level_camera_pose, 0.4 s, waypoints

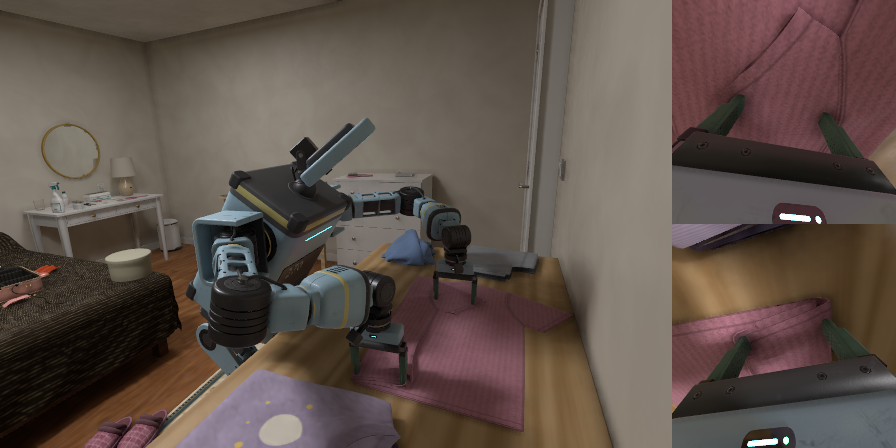R 76 537 748, 4 100 -1, -91 4 42, 101. L 364 536 1124, 1 100 0, -91 0 42, 104. Base. Camera 1333, -1 24 97, 100 4 0
R519634437504600499409504542101 L591634531501600500409500542104 B500500500

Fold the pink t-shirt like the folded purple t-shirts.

R521635436504600499409504542110 L591634531501600500409501542104
